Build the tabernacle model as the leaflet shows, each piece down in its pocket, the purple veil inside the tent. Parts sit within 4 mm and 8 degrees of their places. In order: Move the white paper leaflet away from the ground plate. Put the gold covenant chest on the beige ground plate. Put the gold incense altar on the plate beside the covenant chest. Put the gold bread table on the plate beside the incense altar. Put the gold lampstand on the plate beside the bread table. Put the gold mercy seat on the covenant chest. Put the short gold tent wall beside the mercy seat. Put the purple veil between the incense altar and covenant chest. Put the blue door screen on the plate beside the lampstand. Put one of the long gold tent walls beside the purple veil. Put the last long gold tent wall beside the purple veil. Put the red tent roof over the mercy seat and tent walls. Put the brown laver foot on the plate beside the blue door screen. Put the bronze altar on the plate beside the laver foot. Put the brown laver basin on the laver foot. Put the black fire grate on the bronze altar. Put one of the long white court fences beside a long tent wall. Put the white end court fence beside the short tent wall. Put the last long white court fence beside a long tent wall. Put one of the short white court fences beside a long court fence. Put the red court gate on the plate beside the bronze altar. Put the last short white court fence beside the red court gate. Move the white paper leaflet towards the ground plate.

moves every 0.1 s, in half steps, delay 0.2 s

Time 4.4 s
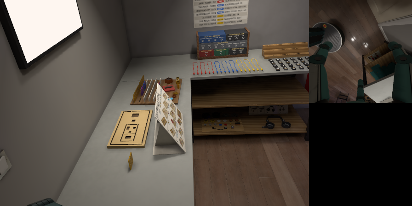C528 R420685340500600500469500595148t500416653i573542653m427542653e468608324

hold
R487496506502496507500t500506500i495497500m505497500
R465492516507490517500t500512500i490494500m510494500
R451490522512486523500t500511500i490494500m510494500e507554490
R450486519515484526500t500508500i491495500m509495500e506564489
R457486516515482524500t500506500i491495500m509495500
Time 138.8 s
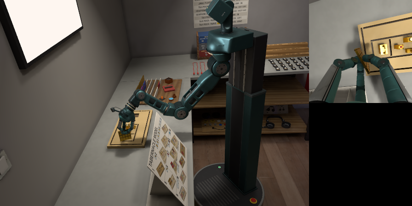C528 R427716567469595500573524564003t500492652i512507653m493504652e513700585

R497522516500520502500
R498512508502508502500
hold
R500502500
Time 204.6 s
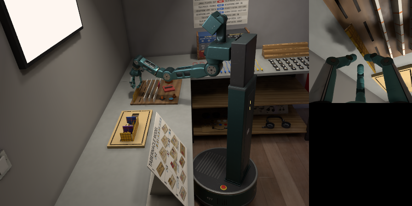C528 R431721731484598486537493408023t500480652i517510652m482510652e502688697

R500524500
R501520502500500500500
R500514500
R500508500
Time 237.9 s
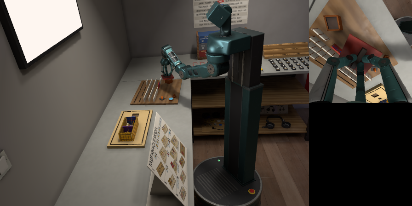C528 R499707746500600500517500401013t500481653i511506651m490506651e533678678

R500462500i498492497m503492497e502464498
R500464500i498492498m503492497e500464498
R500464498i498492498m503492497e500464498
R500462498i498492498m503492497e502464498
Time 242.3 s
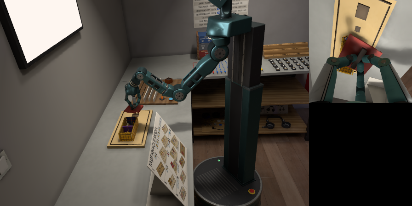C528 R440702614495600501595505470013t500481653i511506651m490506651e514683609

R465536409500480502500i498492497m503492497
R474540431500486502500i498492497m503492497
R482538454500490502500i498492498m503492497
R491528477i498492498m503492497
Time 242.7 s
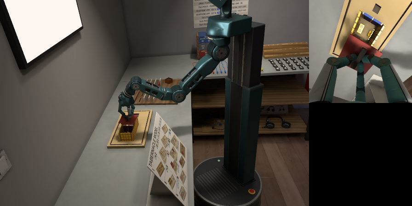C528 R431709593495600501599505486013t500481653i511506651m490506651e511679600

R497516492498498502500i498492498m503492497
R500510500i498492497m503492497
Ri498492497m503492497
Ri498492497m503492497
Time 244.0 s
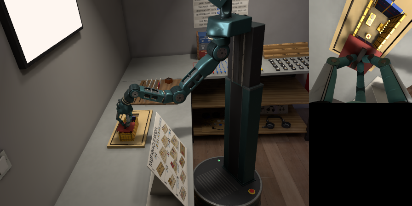C528 R429716586494600500599506491013t500481653i511506651m490506651e512679597

R500500500i498492498m503492497
R500504498502500496500i498492498m503492497
R498508498503500494500i498492498m503492497
R498510500i498492497m503492497
R500512500i498492497m503492497
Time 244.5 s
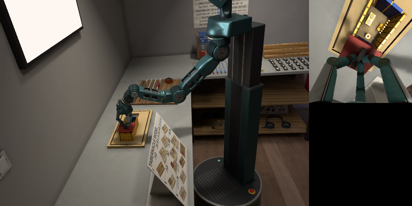C528 R429716586496600501599504491013t500481653i511506651m490506651e511679597

R500512500i498492497m503492497
R500510500i498492497m503492497
R500510500i498492497m503492497
R500510500i498492498m503492497
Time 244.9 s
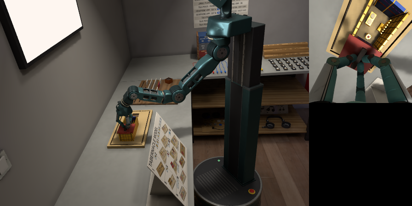C528 R429719586497600502600503491013t500481653i511506651m490506651e511678597

Ri498492498m503492497
Ri498492498m503492497
Ri498492497m503492497
Ri498492497m503492497
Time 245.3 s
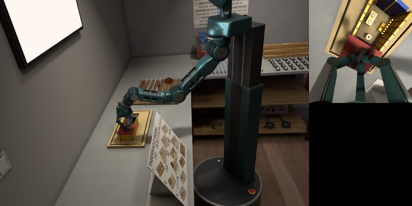C528 R429721586497600502600503491013t500481653i511506651m490506651e511678597

Rt500510496i498495498m503495498
Rt500503499i500498500m501498500
Rt500499500i501500500m499500500
Rt500499500i501501500m499501500
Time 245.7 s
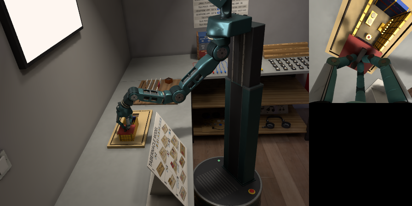C528 R429721586497600502599503491013t500480653i511506651m489506651e511678597

Rt500499499i502501500m498501499
Rt500499499i503502500m497501500
Rt500495499i508504500m492505500
Rt500495500i508504501m492505501
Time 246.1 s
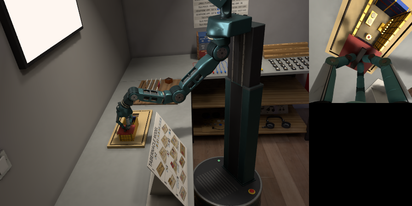C528 R429721586497600502599504491017t500478653i513507651m488507651e511678597

Rt500498500m493504501
Rt500501500i503502501
Ri502501501
hold
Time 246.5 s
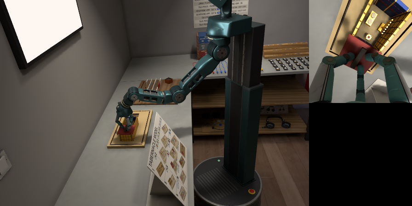C528 R429721586497600502599504491032t500474652i520512652m480512652e511678597

hold
R500494500t500503500i497499500m502499500
R500486500t500502499i498499499
R500480500t500505498i493496497m506496497
R502476500500502500500t500501500i500500501m499500500
R500474502500504500500t500503500i497498499m503498499
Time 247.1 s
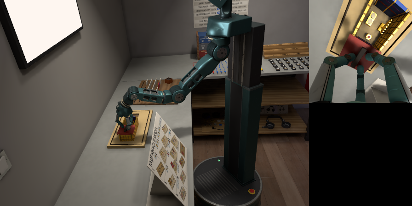C528 R428719586497600502599504491029t500477652i520511652m480512652e511678597

R501472506500510500500t500505498i493496497m507496497
R500470514498528500500t500499500i500500501m498501501
R501470524498548500500t500501500i497498500m501499500
R502476534498562500500t500498502i504502502m496502503
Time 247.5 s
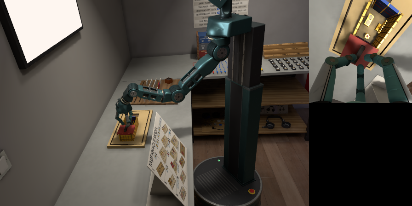C528 R429714587496600502599504487020t500481651i515509650m484509650e510677597

R503484540498570500500t500501500i499499499m502499500
R503488544498574500500t500499501i504502501m498501501
R505490546498574498500
R506492550496572498500
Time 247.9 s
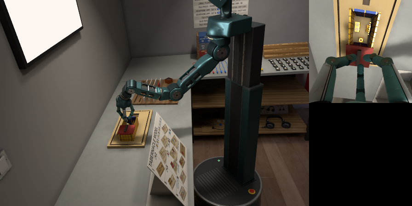C528 R429709593496600501584504446021t500480652i515509651m483510652e507673596

R506496552496572498500
R508498551498574498500
R510498551498574498500
R512500553498572498500
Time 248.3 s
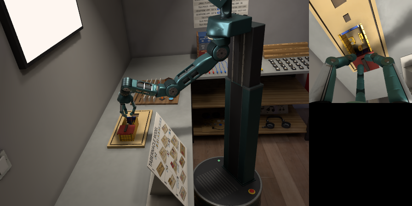C528 R430707604497600499543501410025t500479652i518510652m482510652e502667599

R513502557498572498500
R513502557498572496500
R513502559498574496500
R511504559498570500500
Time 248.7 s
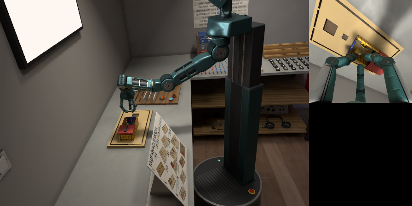C528 R433707615498600499490499401025t500479652i518510652m482510652e497660604

R507506560498566504500
R497508563497562510500
R490508566496558519500
R488510570497560523500
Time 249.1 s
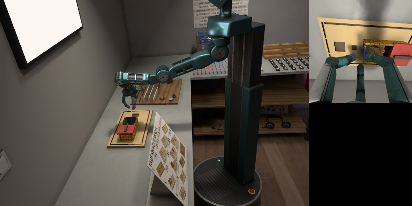C528 R435708628497600498441497420025t500479652i518510652m482510652e492649613

R491512574495566523500
R494510571492568521500
R500510566490570519500
R506508564490570515500
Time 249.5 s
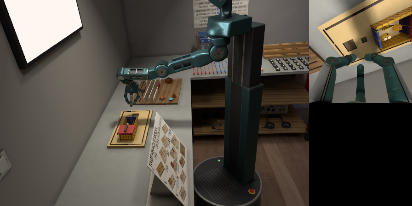C528 R432711643481598500412483455025t500479652i518510652m482510652e493646624

R509508561488570514500
R515508557487572510500
R521508554487572506500
R524506551484572504500
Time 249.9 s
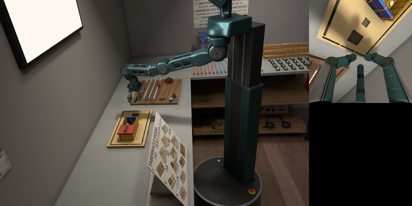C528 R433712658471595506405470506025t500479652i518510652m482510652e496647635

R530506551484570500500
R536506550483570496500
R540504548481570494500
R548506545481570490500
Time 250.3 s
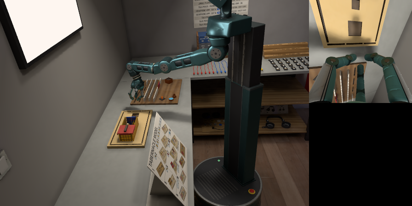C528 R438714669473596511423472558025t500479652i518510652m482510652e500648645

R554504546480570488500
R558502547480568484500
R560502547482568484500
R549500542487566491500
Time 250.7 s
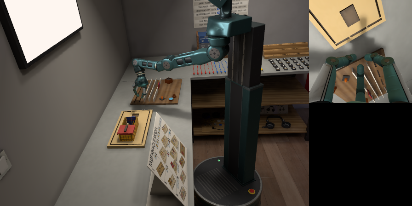C528 R448715679485599509463486592025t500479652i518510652m482510652e506649655

R541502539492566497500
R549500537492568497500
R563500535491570493500
R580502531490570487500
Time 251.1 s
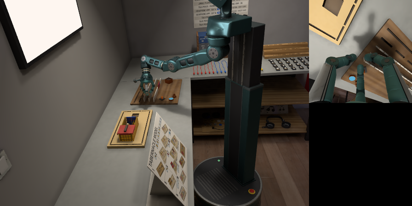C528 R460715689495600502511498599025t500479652i518510652m482510652e515657661

R586504526492570485500
R578506527497572488500
R566508528501574492500
R556508530503574494500
